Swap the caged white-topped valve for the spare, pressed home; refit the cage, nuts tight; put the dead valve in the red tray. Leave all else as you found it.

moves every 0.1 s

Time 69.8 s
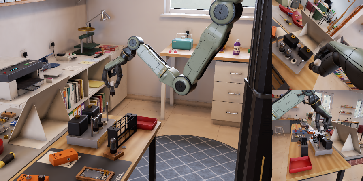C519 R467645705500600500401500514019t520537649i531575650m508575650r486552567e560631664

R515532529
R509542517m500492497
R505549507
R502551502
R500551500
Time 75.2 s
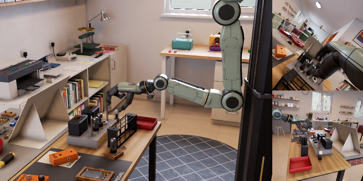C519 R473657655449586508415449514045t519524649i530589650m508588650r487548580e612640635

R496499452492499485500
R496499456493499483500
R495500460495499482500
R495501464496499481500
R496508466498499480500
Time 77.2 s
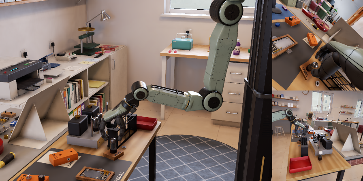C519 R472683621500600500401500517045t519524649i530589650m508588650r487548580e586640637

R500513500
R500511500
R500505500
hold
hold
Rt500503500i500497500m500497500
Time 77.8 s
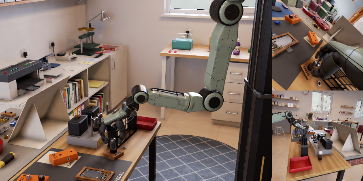C519 R472687621500600500401500517045t519524649i530588650m508588650r487548580e587641637

Rt500505500i500496500m500496500
Ri500496500m500496500
Rt500504500i500496500m500496500
Rt500504500i500496500m500496500
Rt500504500i500496500m500496500
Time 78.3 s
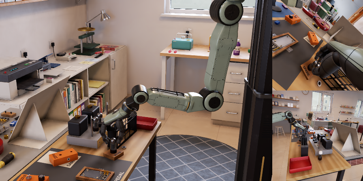C519 R472687621500600500401500517031t520531649i530582650m508581650r487548580e587641637

Rt500504500i500496500m500496500
Rt500504500i500496500m500496500
Rt500504500i500496500m500496500
Rt500504500i500496500m500496500
Rt500499500i500501500m500496500
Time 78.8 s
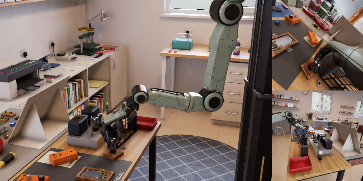C519 R472687621500600500401500517022t520535649i531577650m508576650r487548580e587641637

Ri500501500m500495500
R500501500t500507498i500497499m500498499
Rt501521494i499490498m500494497r500501497
Rt501522494i499490498m500494497r500500496
Rt502522493i498490497m500491496
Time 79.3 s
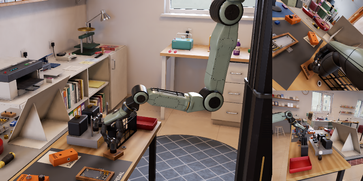C519 R472687621500600500401500517019t520537648i531576650m508574650r487548576e587641637

Rt502522493i498489497m500490496r500500497
Rt502523492i498488496m499490495r500500497
Rr500500497
Rt503525492i498487496m499489495r500501497
Rt503526491r500501497
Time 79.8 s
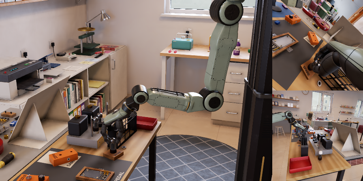C519 R472687621500600500401500517018t519538648i531576650m507574649r487549572e587641637

R500495500m500488495r500501497
R500486500t503528490i498485495r500501497
R500473500t503529489m500487494
R499460500r500501498
R499452500t504530488i497484494m499486493r500502499
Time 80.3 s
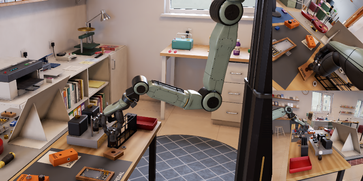C519 R472673621500600500401500517018t520538648i531576650m508574649r487551568e585640636

R500448500
R499448505500500503500
R498449513499499508500
R498458522499499512500
R497471529500500516500
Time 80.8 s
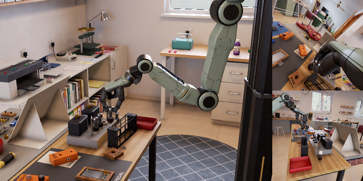C519 R471649627488599499402489516017t520538648i530576650m507574649r487552568e581640637

R496483534501500518500
R495491538503500519500
R492496543504500517500
R490500548505500512500
R488501552505501504500
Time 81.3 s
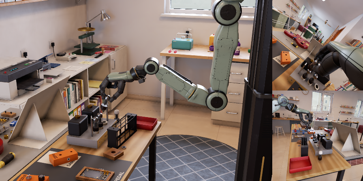C519 R466643649459591503410459514017t520538648i530576650m507574649r486552568e594641639

R487501553504501495500
R486500549502500488500
R486500543500500483500
R488501538498500481500
R489504534496500482500
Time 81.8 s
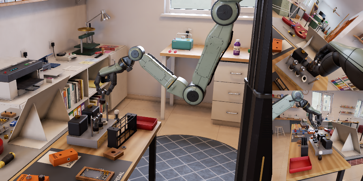C519 R458644676484599504402484513017t520538648i530576650m507574649r486552568e570637648

R491515529496500484500
R494532521497500488500
R497543511499500493500
R499544504
R501538500500501500500
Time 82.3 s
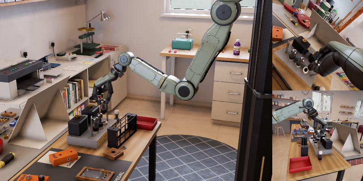C519 R456661684501600500401501513017t520538648i530576650m507574649r486552568e561633654

R501527499
R500515499
R500506499
hold
hold
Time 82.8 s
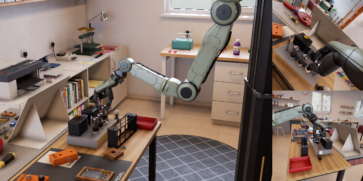C519 R456669684500600500401500514017t520538648i530576650m507574649r486552568e563634653

hold
Rt503529489i498483494m500486494
R500502500
R501505499500500501500
R501507499
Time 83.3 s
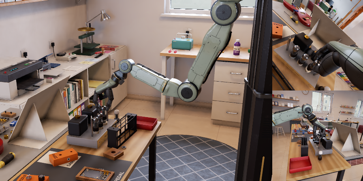C519 R456671683499600500401499514017t520538648i531576650m508574649r486552568e564635652

R501507500
R501508500
R500508500
R500508500
R500508500
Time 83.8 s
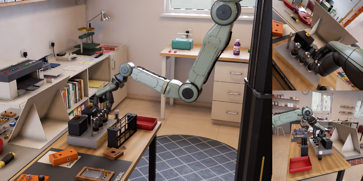C519 R457675684499600500401499514017t520538648i531576650m508574649r486552568e565635652

R501508500
R501510499
R500513499
R500516499
R500517500t504531488i497485495
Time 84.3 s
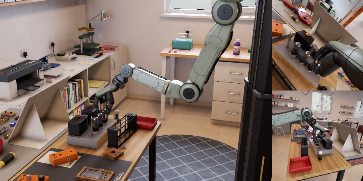C519 R457676684498600500401498514017t519537648i531575649m508573649r486552568e566635652

hold
hold
R500513499
R500509499
R500506500
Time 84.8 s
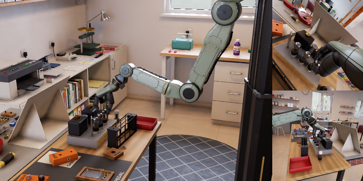C519 R457675684499600500401499514018t519537648i531575649m508573649r486552568e566635652

R500503500
R500500499
R500497499
hold
hold
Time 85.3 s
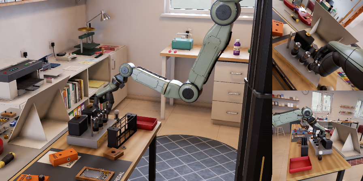C519 R457675684499600500401499514018t519538648i531575650m508574649r486552568e566635652

Rt503524492i498489496m500490495
Rt501508498i499496499m500496499
Rt500499500i500501500m500501500
hold
R500498500t500500499i500501500
R500499500t500500499m500501500
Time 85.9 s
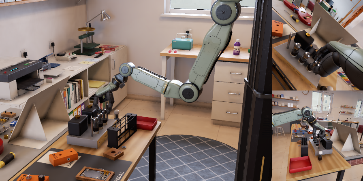C519 R457675683499600500401499514022t519535648i531577650m508576650r486552568e566635652

Rt500498500i500503500m500503500
Rt500494500i500505500m500506500r500498503
Rm500506500r500497507
Rt501497500i500502500r500497508
Rr500499507
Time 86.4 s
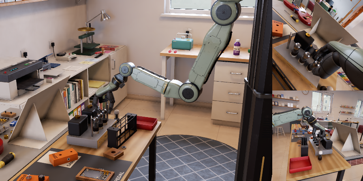C519 R457675683499600500401499514033t519530648i531582650m508582650r487549574e565635652

Rr500499505
Rt500500501m501500500r500500503
Rr500500502
hold
R500498500t500498500i500502500m500502500
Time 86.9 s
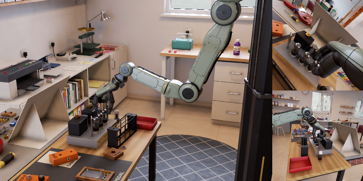C519 R457675683499600500401499514033t519530649i531582650m509583650r487549580e565635652

R500490500t500495500i500506500m500505500
R500480500t500491500i500509500m500508500
R504468497500501500500t500490500i500511500m500510500
R509462493500503500500t500489500i500511500m500511500
R523471483500508499500t500489500i500511500m500511500
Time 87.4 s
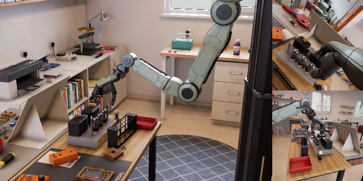C519 R459662682499600500401499516057t519518649i531595650m509594650r487549580e565635652

R536485474500513499500i500507500
R542498469500515499500
R542507470500514499500
R533521477500511499500
R521531485499507499500
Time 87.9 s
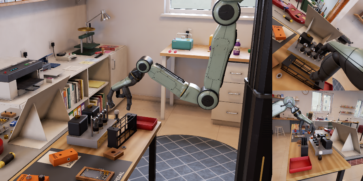C519 R480664668499600500409499541071t519511649i531601650m509602650r487549580e585640642

R510529492499504499500
R503521498
R501510499
R501503500
hold
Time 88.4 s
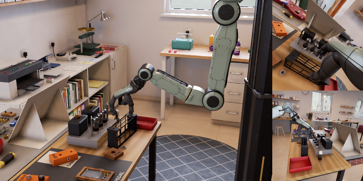C519 R482671667500600500410500543071t519511649i531601650m509602650r487549580e591641640

R500500500
R500501500t500502500i500498500m500498500
R500506499t500503500m500499500
R501512499t501509499i500496500m500496499r500500498
R501514499t500500499i500499500m499500500r500499500
R501514500t500506500i500496500m500496500r500500499
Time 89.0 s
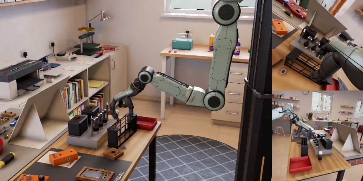C519 R482675666500600500410500543063t520517648i531598650m508599649r487548579e592641640

R501512500500499500500t500497500i500501500m500500501r500500501
R500511500i500501500
R500510500t500496500m500501500
R500509500
hold
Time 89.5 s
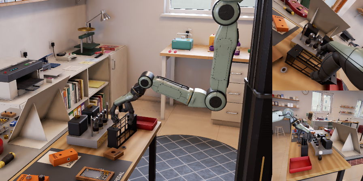C519 R482681666500600500409500542066t520514648i531599650m508598650r487548580e594641639

R500501500
hold
Rt500504500i500496500m500497500
Rt500506500i500495500m500495500
Ri500495500m500495500
Rt500504500i500495500m500495500
